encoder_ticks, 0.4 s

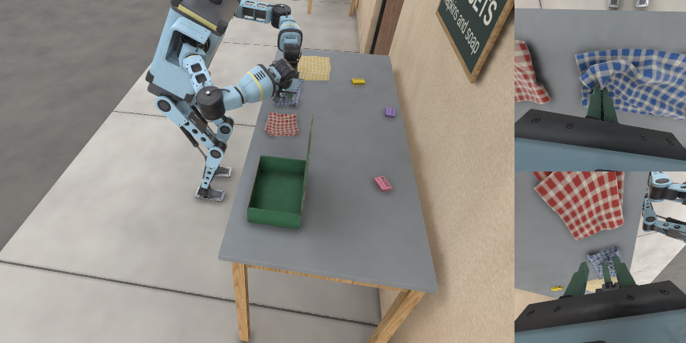R joints 93 64 -59 110 105 -80 -47, 473 -258 133, 1 51 -86, -100 2 0, 44. L joints 114 1 -96 81 88 -75 69, 480 -98 45, 0 -14 -99, 19 97 -14, 2. Torso joints 386. Base. Camera 554 -1558 973, -11 69 -71, 99 15 0
3103,2781,1379,3295,3238,1139,1512,44,3347,2055,954,2964,3053,1190,2835,2,386,0,0,2048

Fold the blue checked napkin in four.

3104,2782,1380,3295,3238,1138,1512,44,3327,2034,948,2881,3052,1203,2774,0,386,0,0,2048
